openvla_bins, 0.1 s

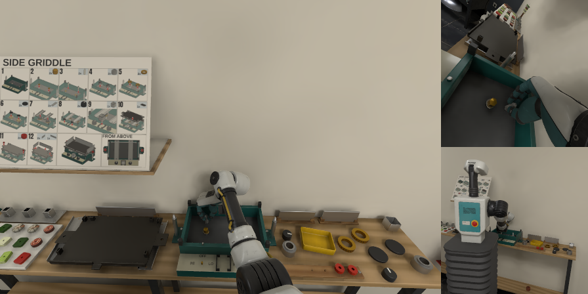R -55 277 780, -3 85 53, -96 -18 23, 4, tips 15 36 124, 24 53 125, 6 57 125, -10 43 56, -22 41 51. Base. Head -13 28. Camera 680, 0 -87 -49

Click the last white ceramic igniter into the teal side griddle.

128 131 129 128 128 128 0 128 128 128 128 128 128 128 128 128 128 128 128 128 128 128 128 128 128 128 128
